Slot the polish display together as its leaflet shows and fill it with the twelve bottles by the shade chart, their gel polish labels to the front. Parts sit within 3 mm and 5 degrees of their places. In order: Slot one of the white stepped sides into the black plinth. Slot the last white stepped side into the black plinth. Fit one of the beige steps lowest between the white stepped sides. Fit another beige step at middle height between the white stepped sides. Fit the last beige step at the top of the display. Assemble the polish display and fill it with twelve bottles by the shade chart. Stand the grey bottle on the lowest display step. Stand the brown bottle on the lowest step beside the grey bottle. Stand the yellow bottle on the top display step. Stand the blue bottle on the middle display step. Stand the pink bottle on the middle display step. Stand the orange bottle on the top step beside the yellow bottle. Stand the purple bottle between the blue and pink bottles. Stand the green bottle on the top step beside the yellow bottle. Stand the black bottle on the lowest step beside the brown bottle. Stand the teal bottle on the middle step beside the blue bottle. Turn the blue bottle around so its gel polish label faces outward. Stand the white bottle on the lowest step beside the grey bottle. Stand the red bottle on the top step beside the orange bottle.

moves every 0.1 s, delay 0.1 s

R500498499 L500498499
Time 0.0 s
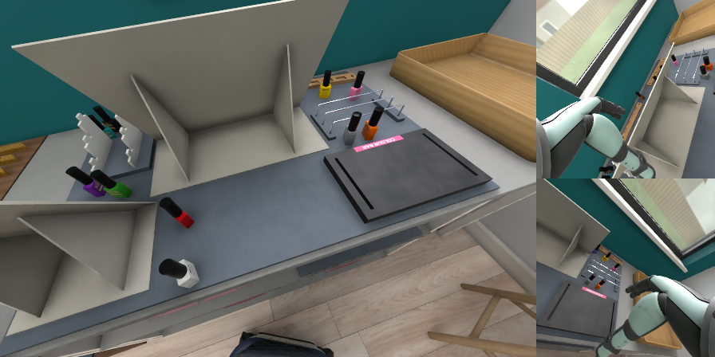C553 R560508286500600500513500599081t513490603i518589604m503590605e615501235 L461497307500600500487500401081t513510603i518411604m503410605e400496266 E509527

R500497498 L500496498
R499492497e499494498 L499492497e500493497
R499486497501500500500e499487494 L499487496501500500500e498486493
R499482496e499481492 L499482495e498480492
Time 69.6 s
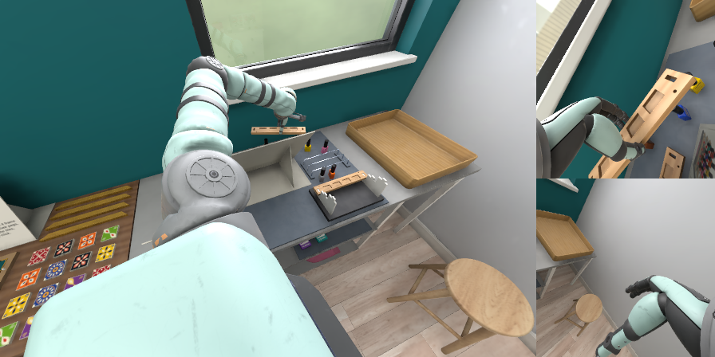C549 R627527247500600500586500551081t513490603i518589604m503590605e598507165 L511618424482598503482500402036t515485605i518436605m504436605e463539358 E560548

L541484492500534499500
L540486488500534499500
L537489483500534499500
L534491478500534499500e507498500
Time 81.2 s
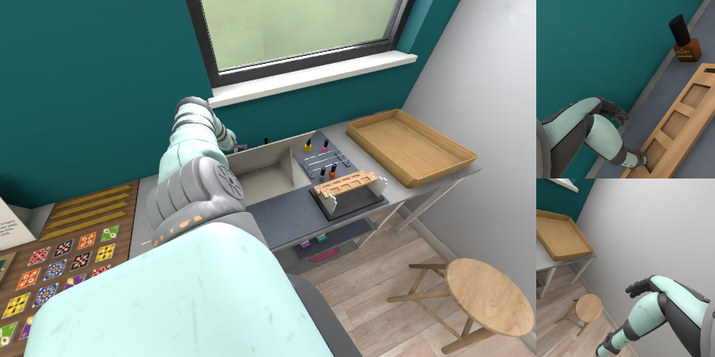C549 R627527247500600500586500551081t513490603i518589604m503590605e599507165 L448657426500600500513500401056t512494604i518426605m504426605e448558354 E560548

L498488498
L499493498
hold
hold
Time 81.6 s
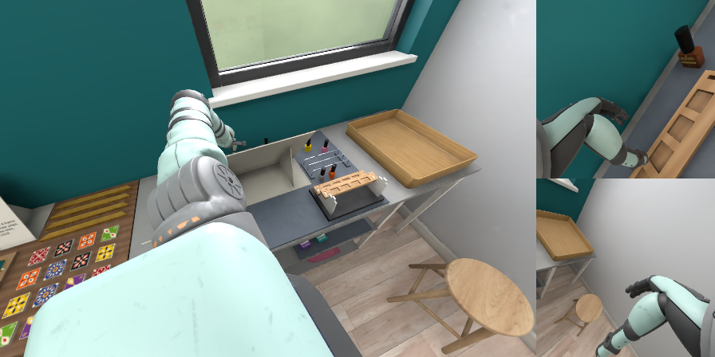C549 R627527247500600500586500551081t513490603i518589604m503590605e599507165 L447653426500600500513500401055t513494605i518426605m504426605e448554355 E560548

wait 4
L500498498
hold
hold
L507496495500498500500
L516495491500496500500
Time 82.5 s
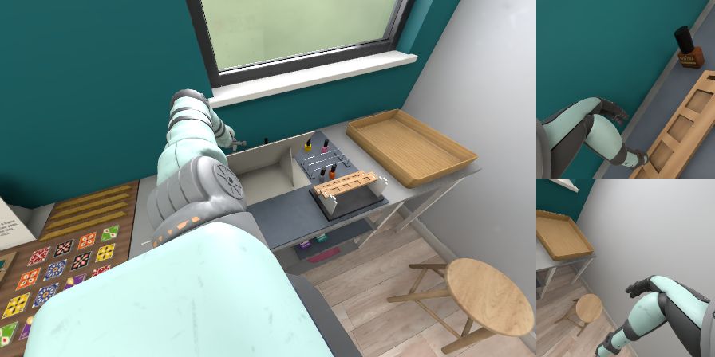C549 R627527247500600500586500551081t513490603i518589604m503590605e599507165 L447653426500600500512500401055t513494605i518426605m504426605e448554355 E560548

L524495487501492500500
L529496485501490500500
L524499487500491500500
L517502490500494500500
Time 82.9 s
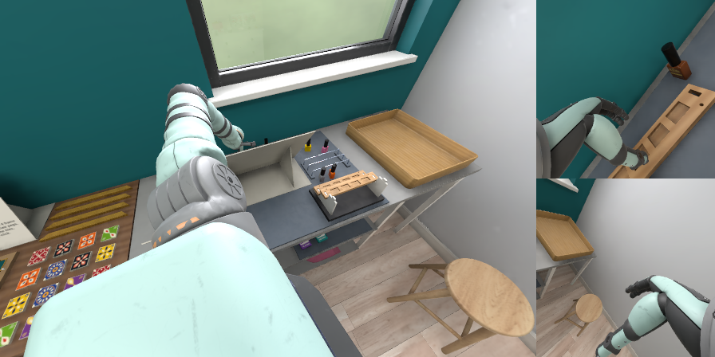C549 R627527247500600500586500551081t513490603i518589604m503590605e599507165 L457652421500600501523501403055t513494605i518426605m504426605e447550355 E560548

L510502495500497500500
L504500497
L501499498
hold
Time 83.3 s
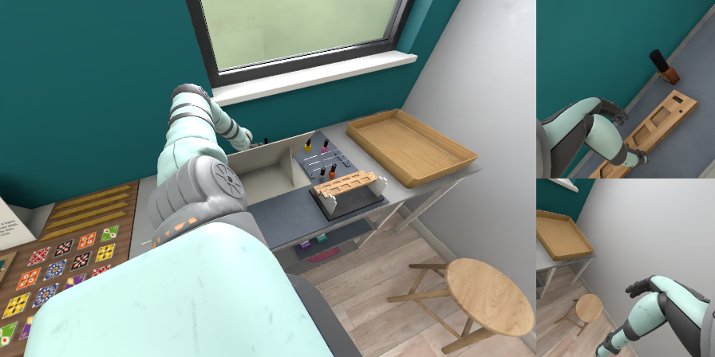C549 R627527248500600500586500551081t513490603i518589604m503590605e598507165 L462653419500600500529500404055t513494605i518426605m504426605e449551355 E560548

hold
L499506499
L499514499e508513502
L499515499e508515502
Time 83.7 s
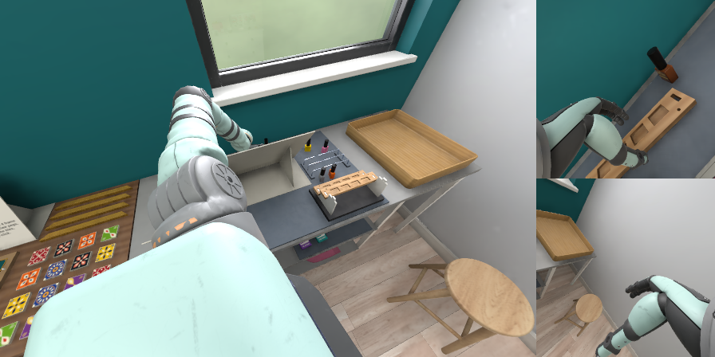C549 R627527247500600500586500551081t513490603i518589604m503590605e598507165 L462656419500600500529500404055t513494605i518426605m504426605e449552355 E560548

L500512498e506512501
L499506498
L499501499
L500499499500500500500
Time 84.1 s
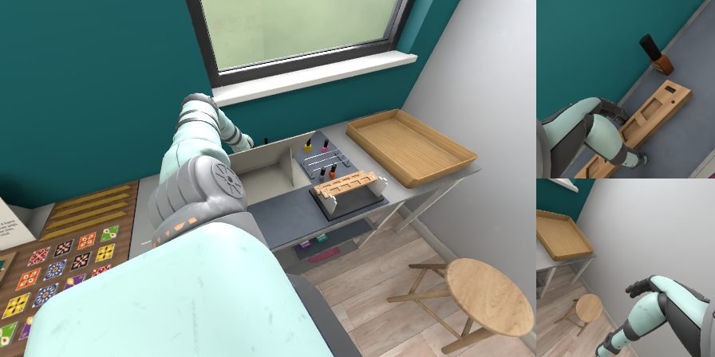C549 R627527247500600500586500551081t513490603i518589604m503590605e598507164 L462661419500600500529500404055t513494605i518426605m504426605e452557356 E560548

hold
hold
Lt501494500i500506500m500506500
Lt501487500i500510500m500510500
hold
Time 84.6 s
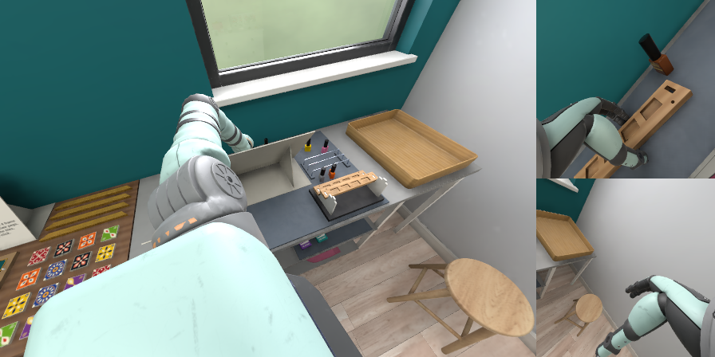C549 R627527247500600500586500551081t513490603i518589604m503590605e598507165 L462661419500600500529500404054t513494605i518427605m504427605e452557356 E560548

Lt501492500
Lt501494500i500504500m500504500
Lt501491499i500505500m500506500
Lt501488499i500507501m499507500
Lt502485497i499509500m499509499
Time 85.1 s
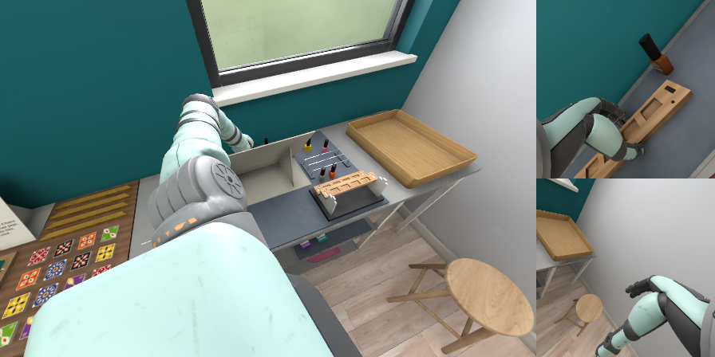C549 R627527247500600500586500551081t513490603i518589604m503590605e598507165 L462661419500600500529500404037t514485605i518435605m504435606e452557356 E560548

Lt502482496i499510499m499510498
Li499510498m500510497
hold
hold
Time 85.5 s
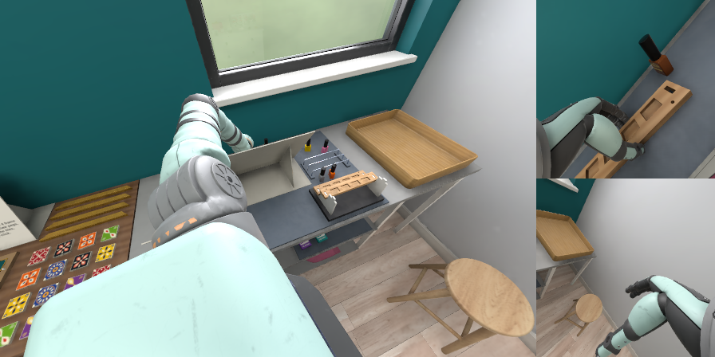C549 R627527248500600500586500551081t513490603i518589604m503590605e598507165 L462661419500600500529500404036t514485605i517436606m502436606e452557356 E560548

hold
L499487498
L500474498
L500461499
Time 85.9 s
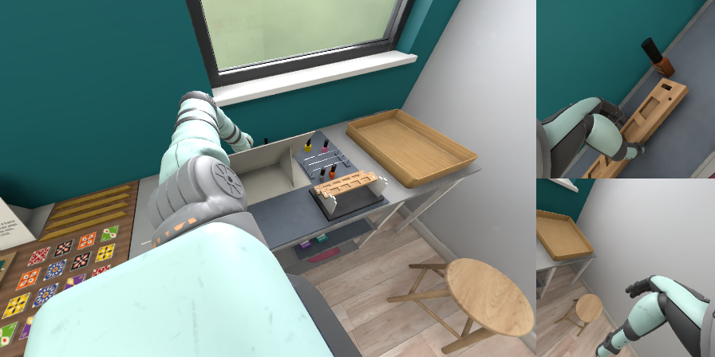C549 R627527247500600500586500551081t513490603i518589604m503590605e598507164 L462658419500600500529500404036t516485605i517436606m502437606e451556356 E560548

L500451499
L499447498
L499448498
L500456499
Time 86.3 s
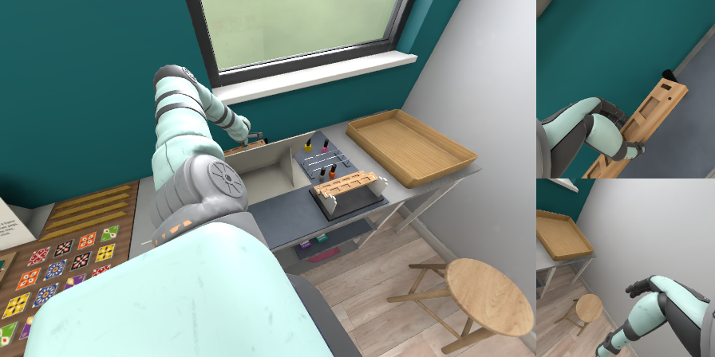C549 R627527247500600500586500551081t513490603i518589604m503590605e598507165 L462637419500600501529501404036t516485605i517436606m502437606e445540353 E560548

L500466499
L500480499
L499492499
L500497499
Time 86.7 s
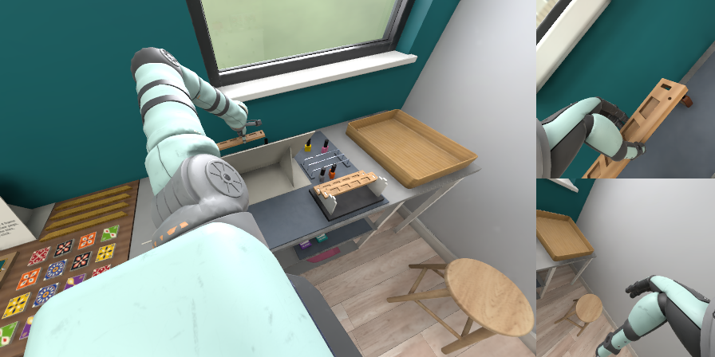C549 R627527248500600500586500551081t513490603i518589604m503590605e599507165 L462626419500600500529500404035t516485605i517436606m502437606e441531349 E560548

hold
B501500500
B508499500
B522496500
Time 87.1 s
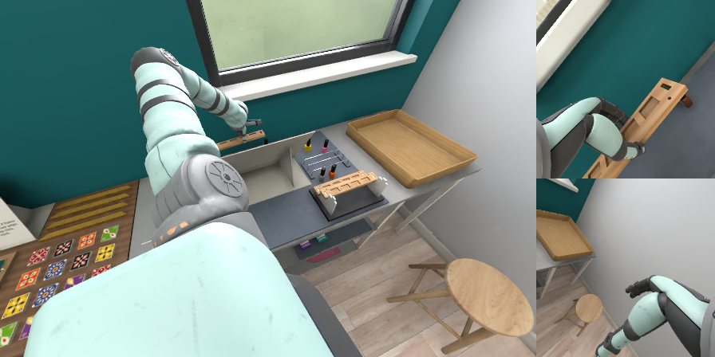C549 R627526248500600500586500551081t513490603i518589604m503590605e599507165 L462626419500600500529500404035t516485605i517436606m502437606e441531349 E560548

B535493500
B545491501
B551491501
B550491500
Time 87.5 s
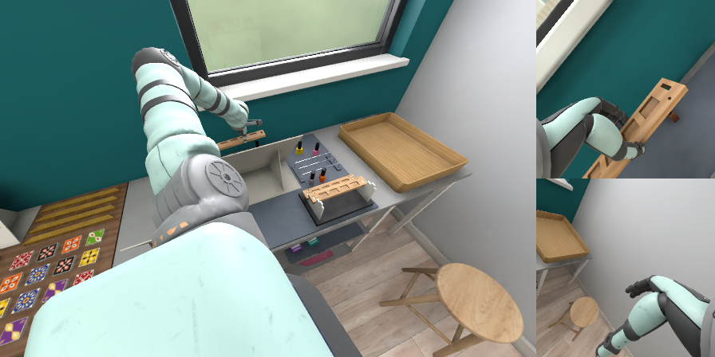C549 R628527248500600500586500551081t513490603i518589604m503590605e599507165 L463626419500600500529500404035t516485605i517436606m502437606e441532350 E560548

B543492500
B533494500
B518497500
hold
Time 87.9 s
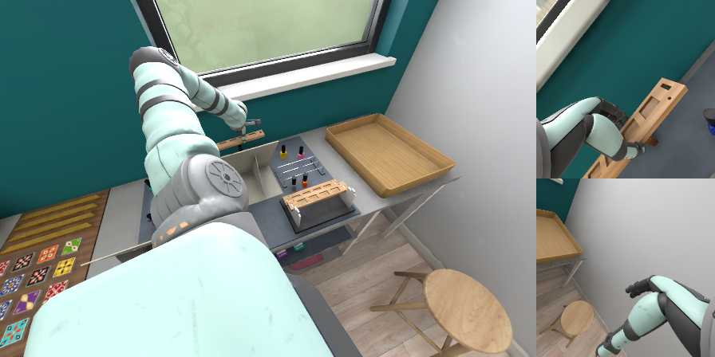C549 R626527247500600500586500551081t513490603i518589604m503590605e595507163 L460626418499600500529500404035t516485605i517436606m502437606e437531347 E560548

hold
hold
hold
hold
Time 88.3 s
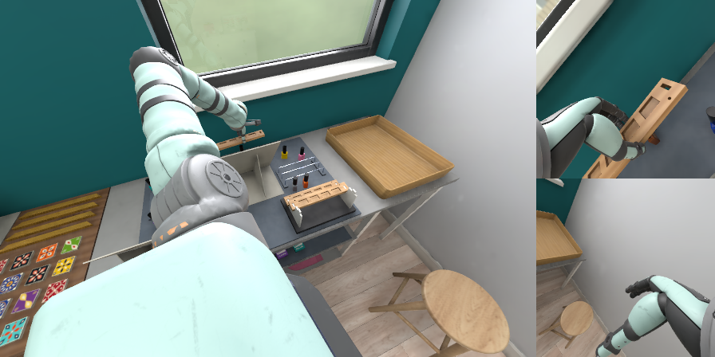C549 R627526247501600500586499551081t513490603i518589604m503590605e600507165 L463626419500600500529500404035t516485605i517436606m502437606e442531350 E560548

hold
hold
hold
hold
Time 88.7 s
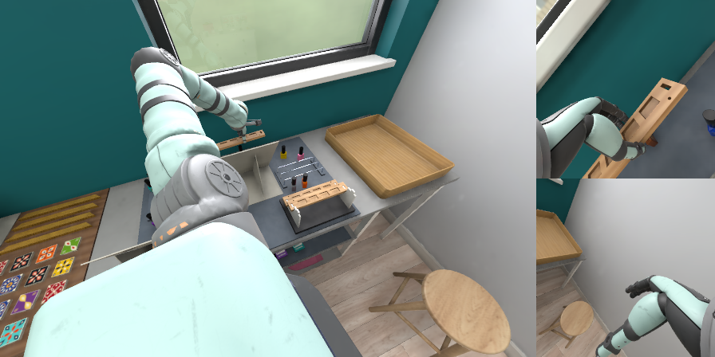C549 R627527247500600500586500551081t513490603i518589604m503590605e598507164 L462626419500600500529500404035t516485605i517436606m502437606e440531349 E560548

hold
L503487498500504500500
L509476495500509500500
L521472488500517500500
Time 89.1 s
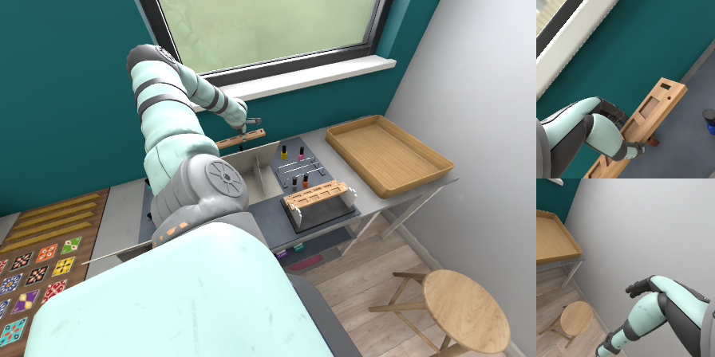C549 R627527248500600500586500551081t513490603i518589604m503590605e599507164 L464621418500600500523500403035t516485605i517436606m502437606e439528347 E560548

L533473480500525500500
L540479477500530500500
L542486476500532500500
L542489477500533500500
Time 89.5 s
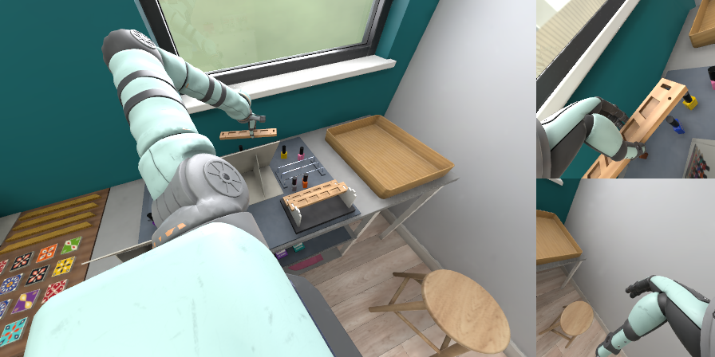C549 R627527247500600500586500551081t513490603i518589604m503590605e599507165 L478613411499600501486500401035t516485605i517436606m502437606e436524344 E560548

L540491478499533500500
L538492479499533500500
L536493479500533500500
L534493477500534500500
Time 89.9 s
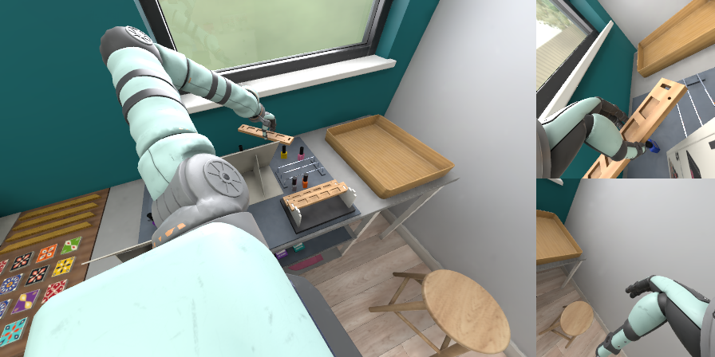C549 R627527248500600500586500551081t513490603i518589604m503590605e598507165 L497610401498600501435500424035t516485605i517436606m502437606e437523344 E560548

L533494475500533499500
L531496473500533499500
L529497472500533500500
L527498470499534500500
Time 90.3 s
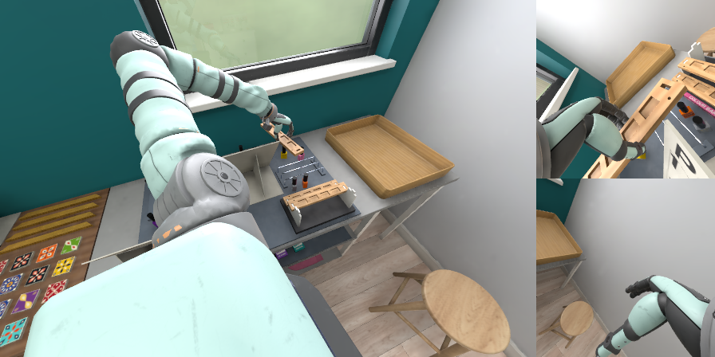C549 R627527248500600500586500551081t513490603i518589604m503590605e599507165 L511608391499600502406500465035t516485605i517436606m502437606e439525346 E560548

L525500468499534499500
L523501466500533499500
L521502464500533500500
L518504462500533500500
